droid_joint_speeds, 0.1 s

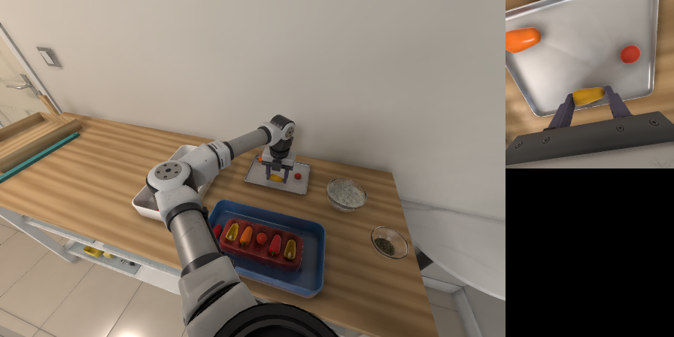R joints -53 89 91 89 91 88 146, 799 80 5, 1 -1 -100, -3 -100 1, 55. Torso joints 674. Base. Head 16 43. Camera 250 22 561, 70 20 -68, 27 -96 0

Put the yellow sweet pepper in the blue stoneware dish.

[-0.04, 0.25, -0.22, 0.05, -0.24, 0.20, -0.49, 0.51, 0.000, 0.000, 0.000, 0.00, 0.00, 0.00]
